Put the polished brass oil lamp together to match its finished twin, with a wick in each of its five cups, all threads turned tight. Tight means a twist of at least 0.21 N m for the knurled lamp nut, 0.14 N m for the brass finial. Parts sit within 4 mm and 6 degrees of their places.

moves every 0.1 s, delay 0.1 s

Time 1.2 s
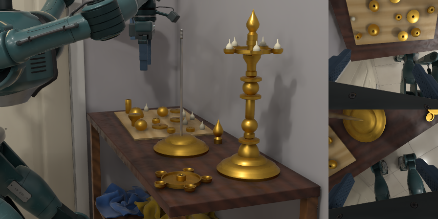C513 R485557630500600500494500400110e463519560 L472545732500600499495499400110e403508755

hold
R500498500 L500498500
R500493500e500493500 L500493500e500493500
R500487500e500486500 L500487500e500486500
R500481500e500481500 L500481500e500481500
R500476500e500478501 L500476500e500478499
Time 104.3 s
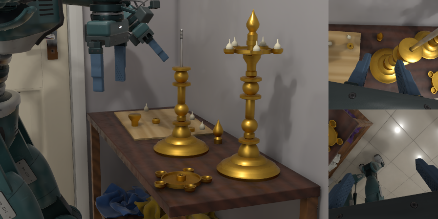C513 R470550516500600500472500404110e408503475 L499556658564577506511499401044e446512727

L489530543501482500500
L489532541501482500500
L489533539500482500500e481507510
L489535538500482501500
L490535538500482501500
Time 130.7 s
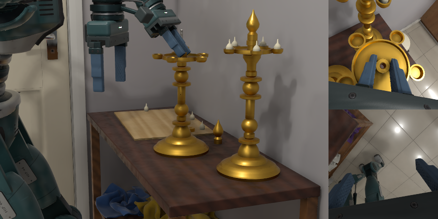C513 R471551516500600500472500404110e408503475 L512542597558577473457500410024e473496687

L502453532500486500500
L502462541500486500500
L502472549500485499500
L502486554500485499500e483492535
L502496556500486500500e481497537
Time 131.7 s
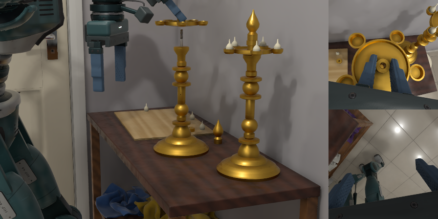C513 R470550517500600500472500404110e408503475 L513525641564577499499500400024e458486714

hold
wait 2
L500500499
L500501499
L500503500
L500503500
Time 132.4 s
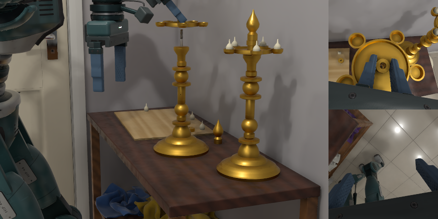C513 R470551516500600500472500404110e408503475 L513526642564577500501500400024e457487715

L500503500
L500503500
L500503500
L500503500
L499503500
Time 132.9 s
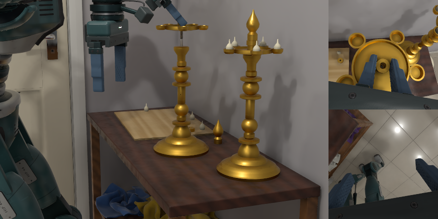C513 R471551516500600500472500404110e408503475 L513528642564577500500500400024e457488715

hold
hold
hold
L500505500
L500512500
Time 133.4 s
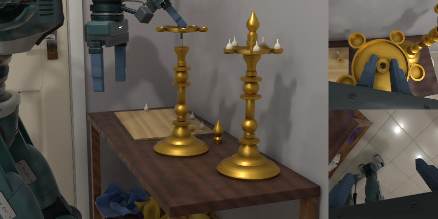C513 R471551516500600500472500404110e408503475 L513529642564577500500500400024e457489715

L499518500
L499519500
L499515500
L499510500
L499505500
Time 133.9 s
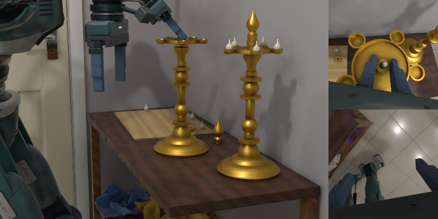C513 R471551516500600500472500404110e408503475 L513539643564577500500500400024e458493715

L500502500500500500514
hold
L499500499
hold
L500501500
